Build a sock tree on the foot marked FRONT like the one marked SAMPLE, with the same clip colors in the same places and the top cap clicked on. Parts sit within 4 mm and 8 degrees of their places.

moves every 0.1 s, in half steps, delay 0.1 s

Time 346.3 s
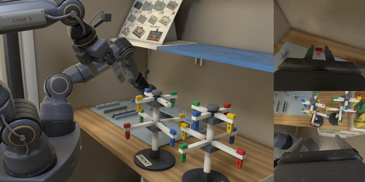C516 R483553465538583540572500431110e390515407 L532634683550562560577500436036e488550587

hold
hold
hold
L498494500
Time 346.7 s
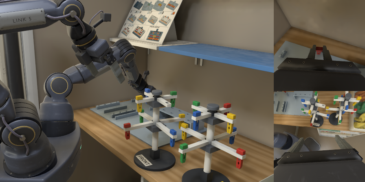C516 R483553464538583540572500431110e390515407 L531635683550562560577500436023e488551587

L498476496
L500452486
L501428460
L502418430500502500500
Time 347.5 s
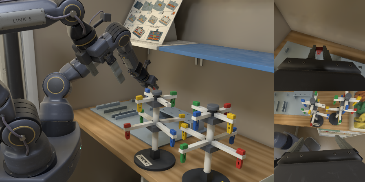C516 R483553464538583540572500431110e390515407 L533612660553561559575500433023e479525567

L502438381502510502500e441432424
L502440379502510500500
L501442377500510500500
L503442375500510500500
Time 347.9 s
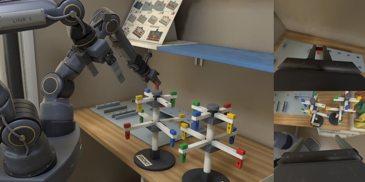C516 R483553464538583540572500431110e390515407 L534601639556561556571501429023e470515555

L501444377500512502500
L501448377502512502500
L501448377502510500500e414468460
L501448377500510500500e419476466
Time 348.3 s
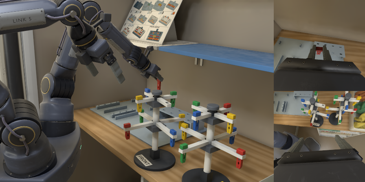C516 R483553464538583540572500431110e390515407 L534589613559562551565501424023e452505543

L501448377500510500500e420480480
L499452377500512500500e425486487
L499452377502510500500
L499452375502510500500
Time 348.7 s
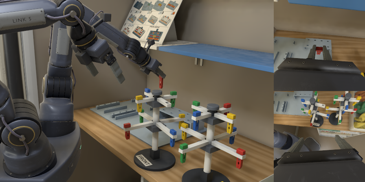C516 R483553464538583540572500431110e390515407 L535579587563562547559502419023e435501538

L499452373500510500500e455496491
L499456375500512500500e465500486
L497460375500512500500e474502481
L497460373502510500500e483504476
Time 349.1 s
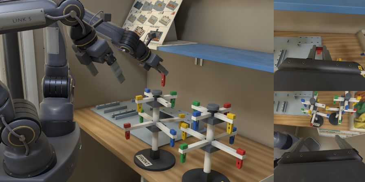C516 R483553464538583540572500431110e390515407 L535569560566561543552502415023e425500536

L497462373500510500500e490506469
L495468375500508500500e495508459
L493472370500508500500e498512449
L493480370e508512451
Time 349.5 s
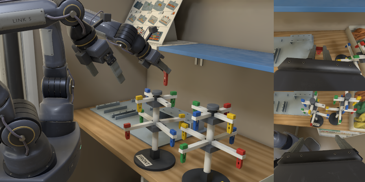C516 R483553464538583540572500431110e391515407 L534561529569561538546503411023e421502526

L494496382e518514454
L494510399e521514458
L494524429e520512470
L495530455e515510476
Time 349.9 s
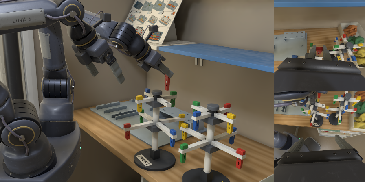C516 R483553464538583540572500431110e391515407 L533561508570561538545504411023e424504519

L496526483e506508483
L497516496e501504490
L498508502e500502496
Le500500498
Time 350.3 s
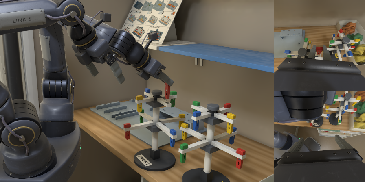C516 R483553464538583540572500431110e391515407 L533566501570561537545504411023e426506515

hold
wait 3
L498498504
L497498506
hold
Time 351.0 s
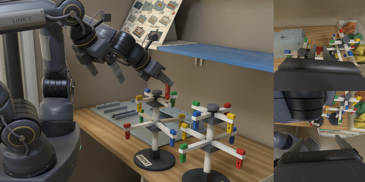C516 R483553464538583540572500431110e391515407 L533566502570561537545503411023e426506515

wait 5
L498500502500502500500
L500504500500502502500
L500508500
L500510502
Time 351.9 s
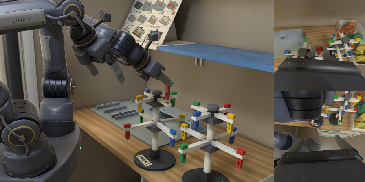C516 R483553464538583540572500431110e391515407 L533567502570562537544504410023e427505516

L498512502
L498510502
L498510504
L498508504
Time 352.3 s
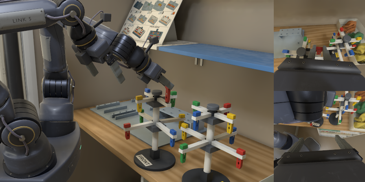C516 R483553464538583540572500431110e391515407 L533569501569562537544504410023e427506515

L498510504
L498510502
L498510502
L498508504
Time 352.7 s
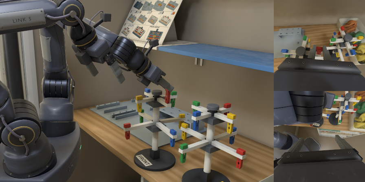C516 R483553464538583540572500431110e391515407 L533571502569562537544504410023e428506514

L498506504
hold
hold
hold
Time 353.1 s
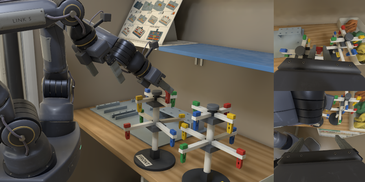C516 R483553464538583540572500431110e391515407 L533573502569562537544504410023e428507513

L496522503e500508484
L496542503e501512474
L496546503e503514472
L498534504500500502510e504510480
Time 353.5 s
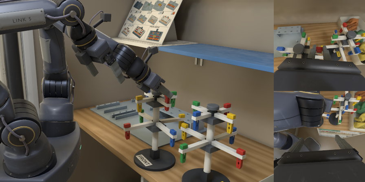C516 R483553464538583540572500431110e391515407 L533578502570562537544504410023e428508511

L498518504e503506490
L498506504
hold
L496496500
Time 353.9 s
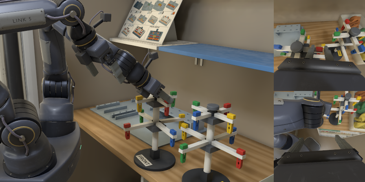C516 R483553464538583540572500431110e391515407 L533582502569562537544504410033e428509508

L485488494
L475476491
L474464495
L484452498498500500540
